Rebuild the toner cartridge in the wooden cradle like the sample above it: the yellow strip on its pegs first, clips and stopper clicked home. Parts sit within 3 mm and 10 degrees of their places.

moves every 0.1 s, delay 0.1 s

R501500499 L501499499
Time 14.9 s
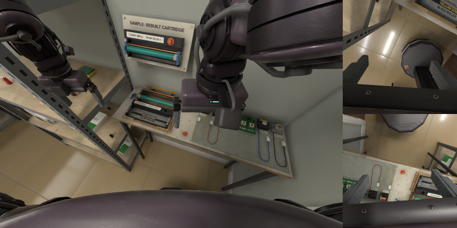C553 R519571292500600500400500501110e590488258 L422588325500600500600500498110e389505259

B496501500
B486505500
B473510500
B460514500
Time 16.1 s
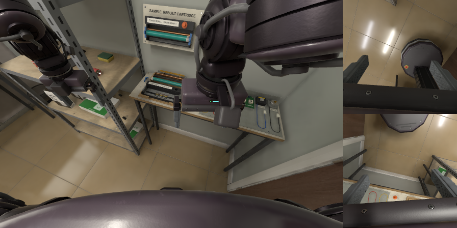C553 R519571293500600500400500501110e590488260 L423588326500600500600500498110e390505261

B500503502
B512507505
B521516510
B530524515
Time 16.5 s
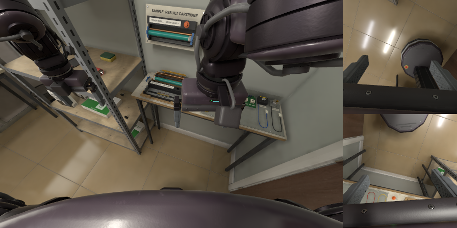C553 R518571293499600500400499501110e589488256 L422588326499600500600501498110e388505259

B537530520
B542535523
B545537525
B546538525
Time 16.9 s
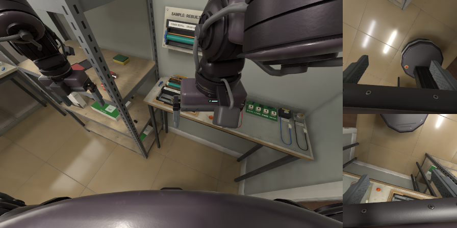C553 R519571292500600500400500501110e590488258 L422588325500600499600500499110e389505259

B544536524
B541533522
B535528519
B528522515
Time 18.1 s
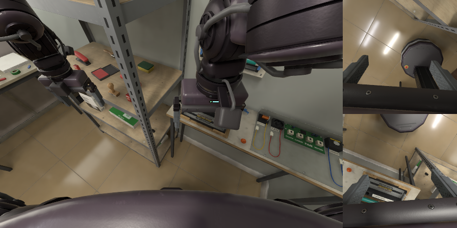C553 R519571292500600500400500501110e589488258 L422588325500600500600500498110e389505259

hold
hold
hold
R506506508502509501460e506508512
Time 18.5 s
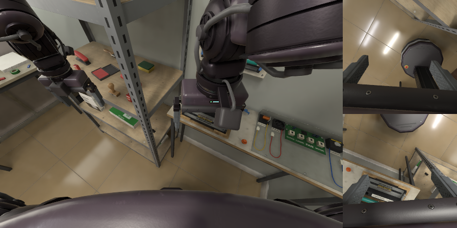C553 R519571292500600500400500501110e590488258 L422588325500600500600500498110e389505259

R510513520505520503460e511514519
R516520532507530504460e514516516
R520525539510538505500e513516514
R522527541511542506500e511515514
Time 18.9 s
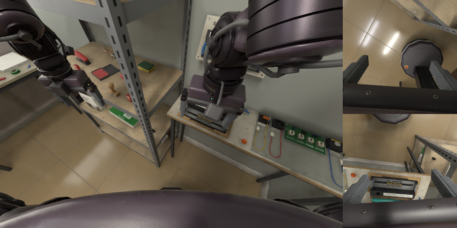C553 R526581307497599513414491550094e595495264 L422588325500600499600500498110e389505259

R522528542511543506460e507514516
R522528543512544506460e501514519
R522528544512544506460e496513522
R522528545512543506460e491512524
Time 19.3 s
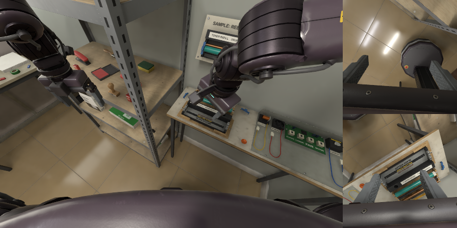C553 R536594327503595530465473590060e597501273 L422588325500600500600500498110e389505259

R522528545512543505500
R523528546511541505500
R524528547512538505500e488524531
R525527547512532504500e491530530
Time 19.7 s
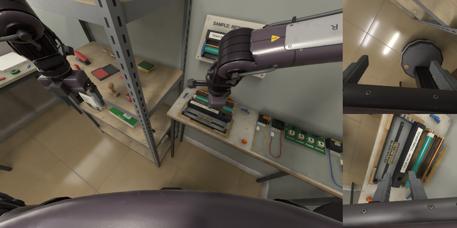C553 R545605345515591539517459590030e592509285 L422588325500600500600500498110e389505259

R526526547511525502500e494533527
R526524546510517500500e495532523
R525522545509511499500e498532518
R525520544509506498500e500532515
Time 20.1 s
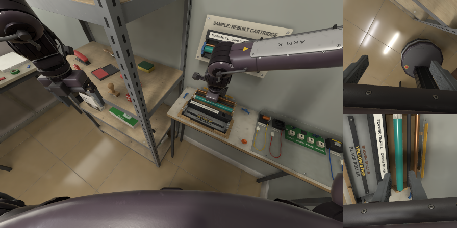C554 R556616365527585545541448574030e590522294 L422588325500600500600500498110e389505258

R525518542508502497500e503532511
R521514535506500497500e501525508
R516511525505499498500
R508505515
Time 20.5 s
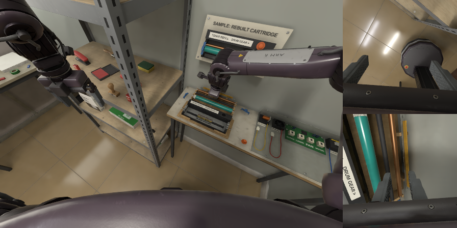C554 R565624380531580552540440569030e590533298 L422588324500600500600500498110e388505258

R504501507502500499500
hold
hold
hold
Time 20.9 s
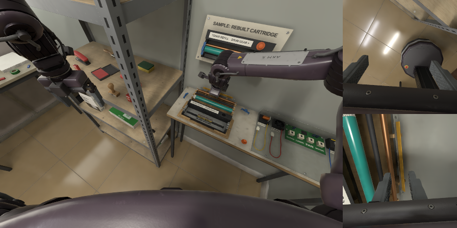C554 R566624383532579553540438568030e590534298 L422588324500600500600500498110e388505258

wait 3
R500499498
hold
hold
R501499499
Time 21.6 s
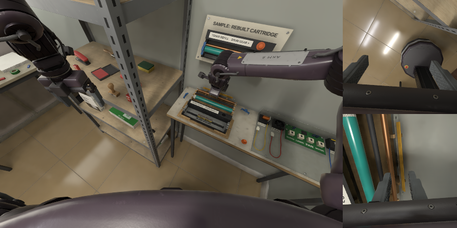C554 R566624383532579553540438568030e590534298 L422588324500600500600500498110e388505258

hold
R503501501500499500484
R507506505e504513501
R510513510500500501500e503519503
R511520513
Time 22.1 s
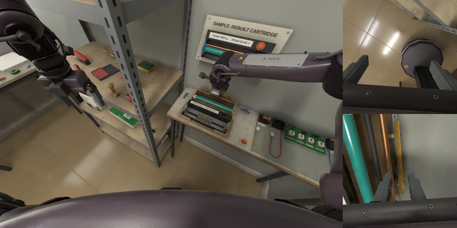C553 R569627385531579553540438568014e592538299 L422588325500600500600500498110e389505258

R510522514
R508521513
R507517511
R506513509
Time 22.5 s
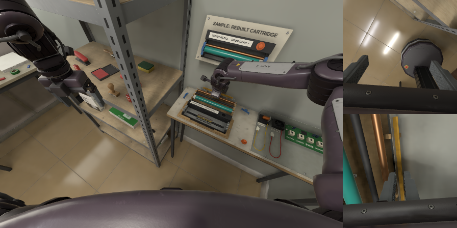C554 R572637391531579553540439568014e589544301 L422588324500600500600500498110e388505258

R505510506
R504507504
R502504502e497508501
Re499507501
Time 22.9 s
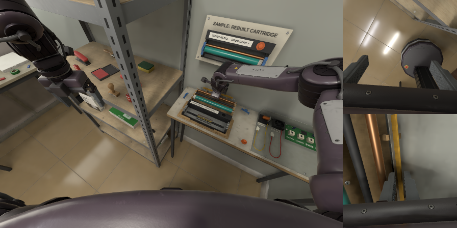C554 R574640394531579553540439568014e587547302 L422588324500600500600500498110e388505258

hold
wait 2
R501499499500500500486
hold
hold
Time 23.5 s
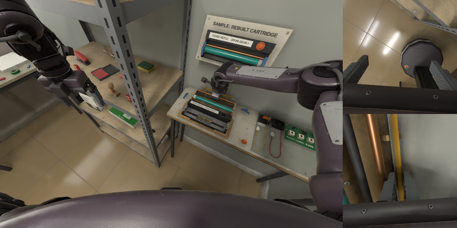C554 R574640394531579553540439568014e588548302 L422588324500600500600500498110e388505258

hold
R500500498
hold
R498497494
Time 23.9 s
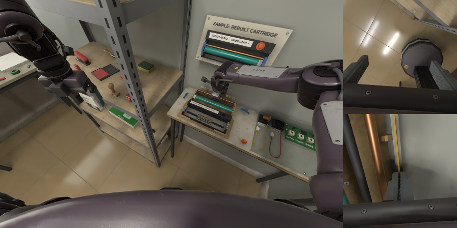C553 R574640395531579554540438568002e588547302 L422588325500600500600500498110e389505259

R494487487
R489481479497500502500
R484483469492500505500
R479490462487500507500
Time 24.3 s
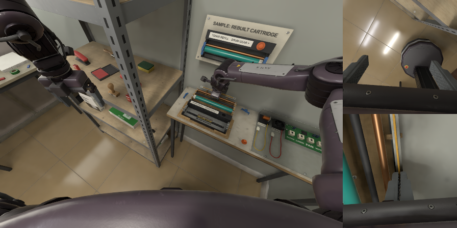C554 R570635387529581550541442570002e592542299 L422588324500600499600500498110e388505258

R477496459484500509500
R477499458482501510500
R476500458482501510500
R476500457482500510500
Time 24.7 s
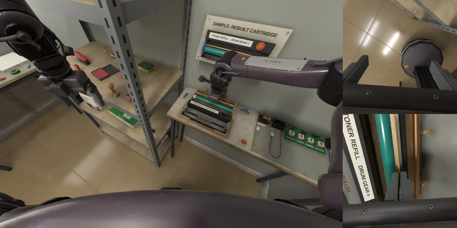C554 R560633370517594529548466581002e594541298 L422588325500600500600500498110e388505258

R476500456482500510500e499498500
R478505461484500509500e495496502
R483514469487500507500e494503504
R489519480491500505500e494509505
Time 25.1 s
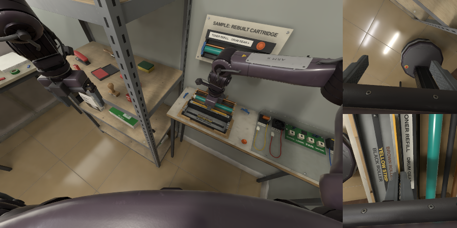C553 R550634353504600506550493586002e594540298 L422588324500600500600500498110e388505258

R496521491
R499517497
R501510499
R501505499
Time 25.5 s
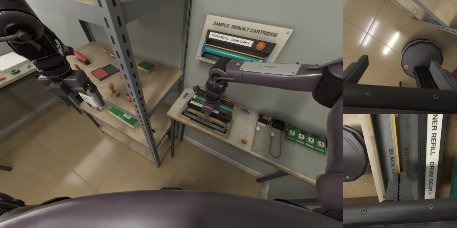C554 R548643350500600500550500586002e593544299 L422588324500600500600500498110e388505258

hold
hold
hold
R501500498500500501500
R501502498
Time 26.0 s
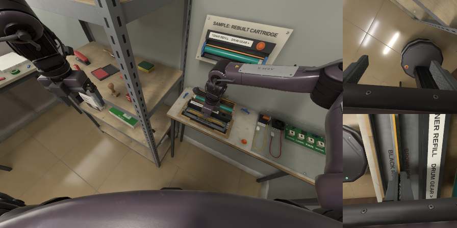C554 R548644350500600500550500586002e593544299 L422588324500600500600500498110e389505258

R501504498
R501505499
R501505499
R500504499
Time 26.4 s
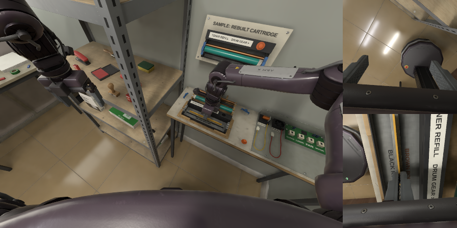C554 R548646350500600500550500586002e593545299 L422588324500600500600500498110e388505258

R500502499
hold
hold
R501500499500501500515
hold
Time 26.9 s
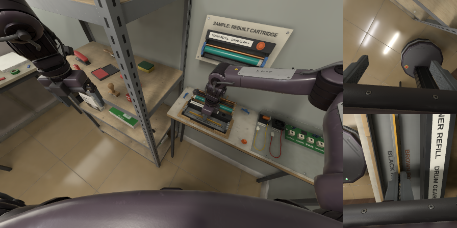C553 R548647350500600500551500586002e593546299 L422588324500600500600500498110e389505258

R501500499500500500500
hold
hold
hold
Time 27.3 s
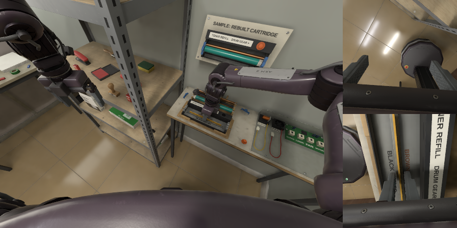C554 R548647350500600500551500586017e593546299 L422588325500600500600500498110e389505258

R500492499
R500479499
R504473505503500499500
R511476516507500496500
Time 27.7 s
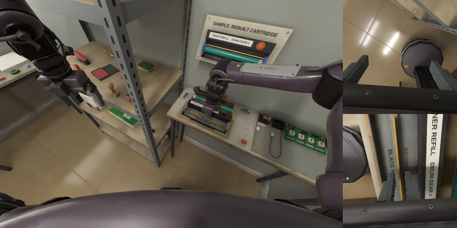C553 R549639352501600503551497586017e594542298 L422588324500600500600500498110e389505258

R517482527511500493500
R520489535514500492500
R522494538515500492500
R523495538515500491500
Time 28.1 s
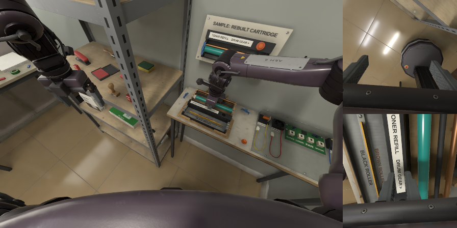C554 R557635366512597521549476584017e593539298 L422588325500600500600500498110e389505258

R520495533514500492500
R515496525511500494500
R509497515507500496500
R504498505
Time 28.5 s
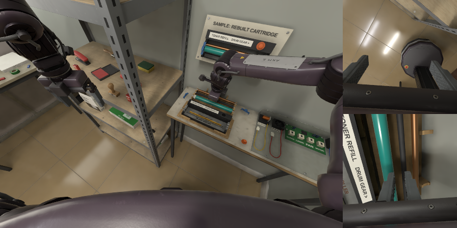C554 R564633377521591536546458578017e591540299 L422588324500600500600500498110e388505258

hold
hold
hold
R502508503
R504517506
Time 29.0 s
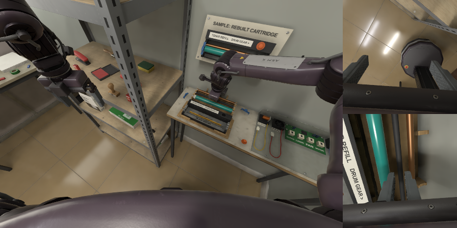C553 R564635378521591536546458578017e591540299 L422588324500600500600500498110e388505258

R505519506
R504515505
R503511504
R502507502
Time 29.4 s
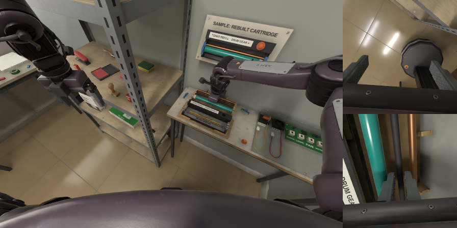C554 R566642381521591536546458578017e589545301 L422588324500600500600500498110e388505258

hold
hold
hold
R501500499500500500491
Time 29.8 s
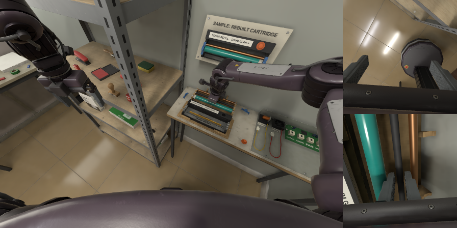C554 R566643381521591536546458578017e589545301 L422588324500600500600500498110e388505258

hold
hold
hold
hold
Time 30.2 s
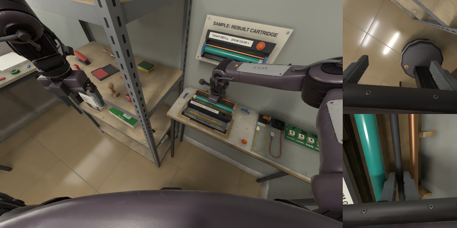C554 R566643381521591536546458578011e589545301 L422588324500600500600500498110e388505258

hold
R499491496e498493500
R497478493
R491476483
